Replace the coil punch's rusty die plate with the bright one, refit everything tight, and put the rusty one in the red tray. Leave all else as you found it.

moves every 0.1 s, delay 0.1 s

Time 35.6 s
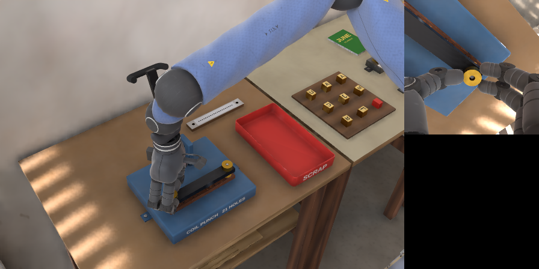C545 R486725422500600499457499410020t500478659i515520660m485520660e579616476

R500499498500458500500t500508495i500493497m500494497
R500499498500451500500t500516491i500489494m500489494e502484489
R499499499500450501500t500519489i500486493m500486493
R499498498500449501500
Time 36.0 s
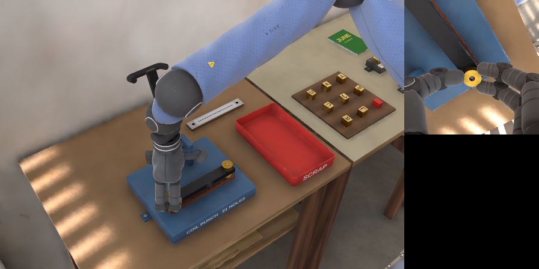C545 R486725422500600500513500401016t500479658i515517659m485518659e580609471

R499498498500450501500t500519489i500486493m500484492e502483486
R499498498500450501500m500484492
R499498498501450501500t500518490i500486493
R499498497501450501500t500517491i500487494m500486493e500482483
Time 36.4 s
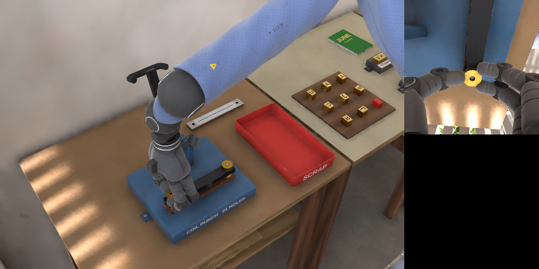C545 R486725422500600499577499436016t500479658i515517659m485518659e582601466

R499498497500449501500t500516491i500488494
R499499497500448501500t500514492i500489495m500487494
R500499497500448501500t500513493i500490495m500488494e502482480
R500498497500448501500
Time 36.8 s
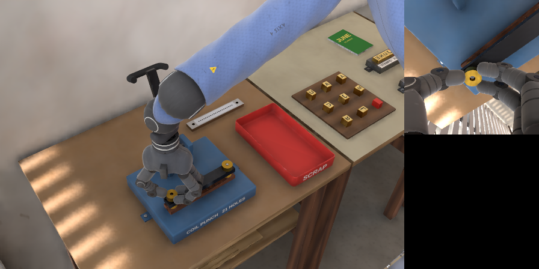C545 R486725422501600499600499498016t500480658i515517659m485518660e582596460

R500499497500448502500t500512494m500489495
R501499497500447502500
R501498497500448501500t500511494i500491496
R501498498500448501500m500490495e502484478
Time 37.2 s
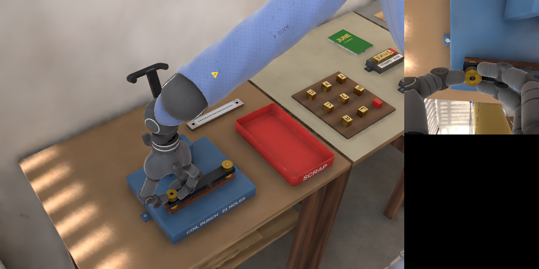C545 R486725421501600500566499575016t500479658i515517659m485518660e583586448

R501499498499448501500
R501499498499447501500
R501499499499446501500e500487476
R501499499499446501500
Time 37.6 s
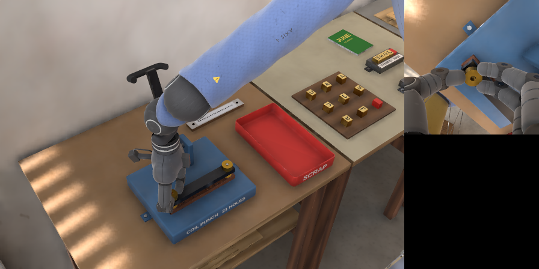C545 R486725421501600500504500600015t500480658i515517660m485519660e583581441

R500499499500445501500
R500497499500456501500
R500494499500477500500t500510495
R500494499
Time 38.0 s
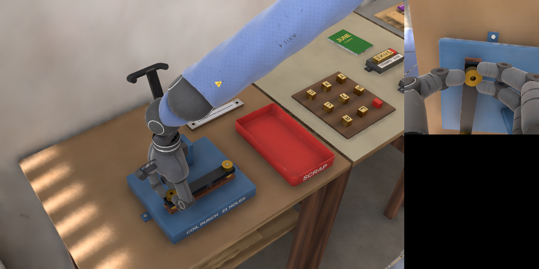C545 R486724421500600500431500573015t500480658i515517660m485519660e584575429

Rt500509496i500492496m500490495
R500498499t500506498i500494497m500492496
hold
hold
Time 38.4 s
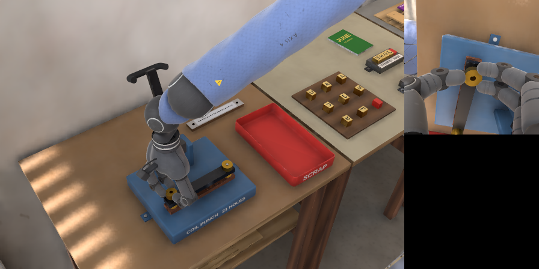C545 R486723421501600500430500571015t500480658i515517660m485518660e584575428

R501491499
R500485500500503500500
R497487502500517500500
R493495505500533500500t500507497
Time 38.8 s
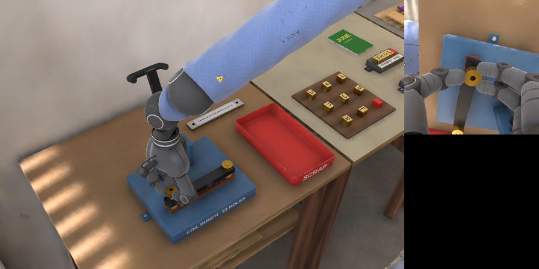C545 R486719421500600500433500575016t500480658i515517660m485518660e586574430

R491499508500544500500t500508496i500493496m500491495
R490500508500549500500t500509495i500492495m500490494
R490499508501551499500t500510495i500491495e492518522
R490499507501552499500m500489494e491518520
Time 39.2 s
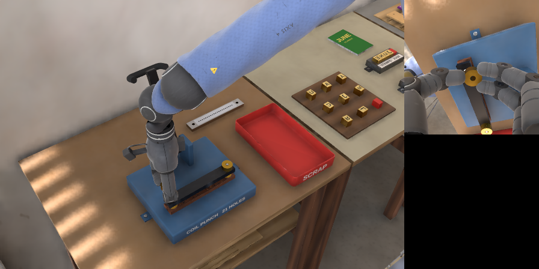C545 R482719425500600499493501600015t500480658i515517660m485518660e584581440

R490499507501552500500e492519522
R490500508500551500500e491521522
R492505507500544499500e490522520
R493512505501535499500e488521517
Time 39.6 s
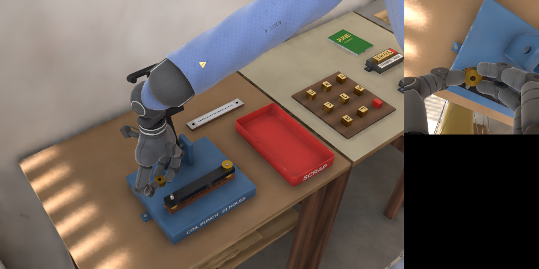C545 R478719428500600499564500577015t500480658i515517660m485518660e581589449

R496521501501520500500e488520513
R499527499501507500500e488518509
R500525499e490515507
R500519499e492511505
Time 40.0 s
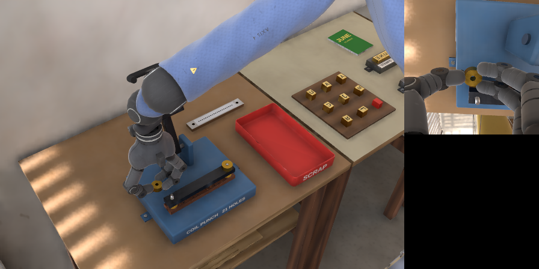C545 R476729429501600500581499558015t500480658i515517660m485518660e576596454

R500514499e494509504
R501510498t500506498i500494497m500492496e496507504
R501505499t500502499i500498499m500497499e498505503
R500502499t500499500i500501500m500501500e499504502
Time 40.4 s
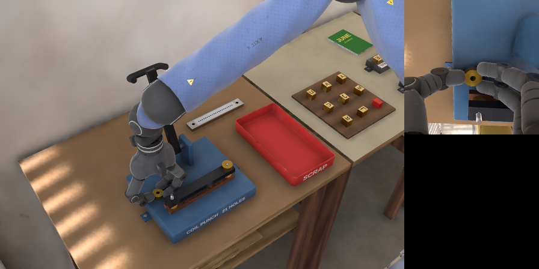C545 R476735429501600500581500559015t500480658i515517660m485518660e574599455

R500501499t500498500i500502500m500502500e499503502
Rt500497500i500504500m500504500e499502502
Rt500496500i500505500m500505500
Rt500493501i500509500m500508500
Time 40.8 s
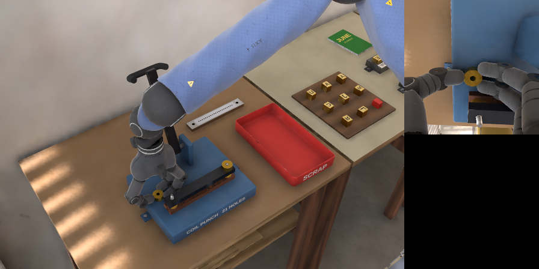C545 R476735429500600500581500559019t500478658i515519660m485520660e574599455

Rt500492501i500509500m500508500
Rt500493501i500508501m500507501
R500498499i500503501
R500488499i500500501
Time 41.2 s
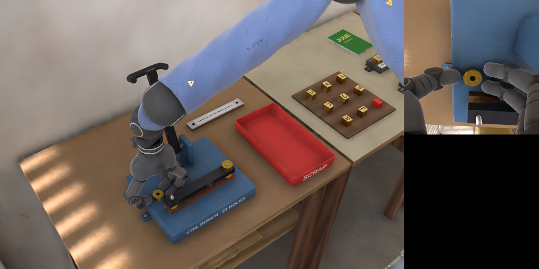C545 R476735429500600500581500559036t500470658i515528660m485528660e574599455

R500475499t500500501i500498500m500500501
R500464499t500503500m500498500
R501461499500502500500t500502500i500501500m500499500
R506468500500513500500t500501499
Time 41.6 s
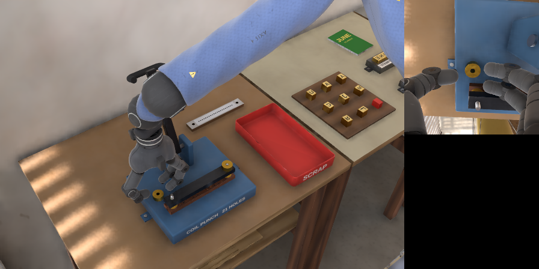C545 R476724429500600500581500559036t500470659i515527660m485529661e579592452

R511477501500526500500e514495510
R517485502500538500500e514502518
R520490501500546499500e514508524
R522493502500550499500e513512527
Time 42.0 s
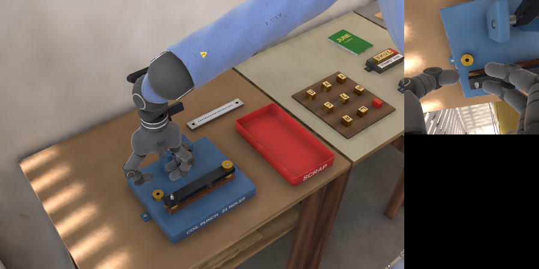C545 R482715430499600500598501519036t500470658i515529660m485528661e586592460

R521494502500550499500e513512526
R520494502500549499500e512512524
R520496502500548499500e511513523
R518496504500548499500e511513522
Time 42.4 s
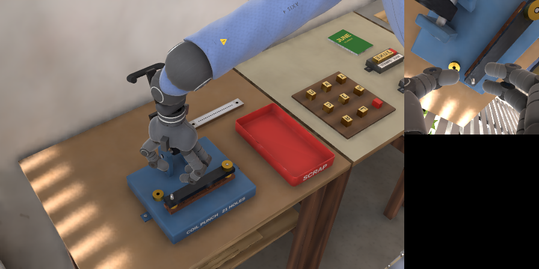C545 R491713432499600500585501448036t500470658i515529660m485528661e592597471

R518498504500549498500e510514521
R518498505500549498500e510514520
R517499505500549499500e510515520
R517500506500549499500e510515519
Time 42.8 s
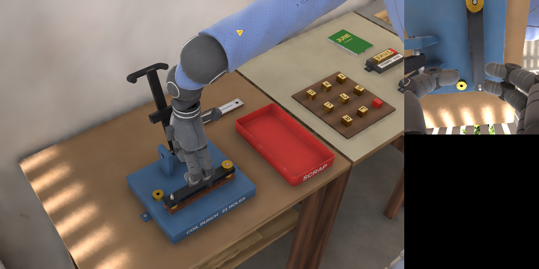C545 R499712434500600500529500404036t500470658i515529660m485528661e598602480

R517500507500549499500e510514518
R516501507500548499500e510514518
R515501507500548499500e510515517
R516502507500549499500e510515516
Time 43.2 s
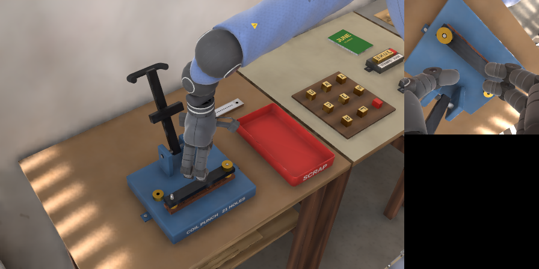C545 R506713438500600500458500409036t500470658i515529660m485528661e603608488

R516501507500549499500e511515516
R515501507500547499500e512507511
R514502507500545499500e514496504
R515501507501546499500e514497505
